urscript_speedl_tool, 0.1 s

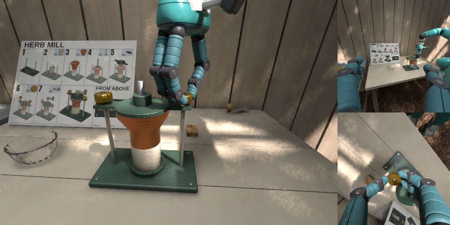R 26 67 244, 2 100 -1, -72 1 -69, 20, tips 0 -19 145, 12 17 147, -12 18 147. L -456 -140 -161, 35 11 93, 94 0 -35, 126, tips 0 75 145, 12 -74 147, -12 -74 147. Base. Head -26 23. Camera 235, 0 39 92, 100 0 0

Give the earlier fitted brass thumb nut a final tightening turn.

speedl(in_tool([0.000, 0.000, 0.000, -0.03, 0.02, 1.14]), a=5) # right
rq_move(250) # right
set_thumb([0.000, -0.048, 0.034]) # right
set_index([0.000, 0.042, 0.025]) # right
set_middle([0.000, 0.044, 0.024]) # right
speedl(in_tool([0.000, 0.000, 0.000, 0.00, 0.00, 0.00]), a=5) # left
rq_move(0) # left
set_thumb([0.000, 0.000, 0.000]) # left
set_index([0.000, 0.000, 0.000]) # left
set_middle([0.000, 0.000, 0.000]) # left
set_base([0.000, 0.000, 0.00])
set_head([0.00, 0.00])
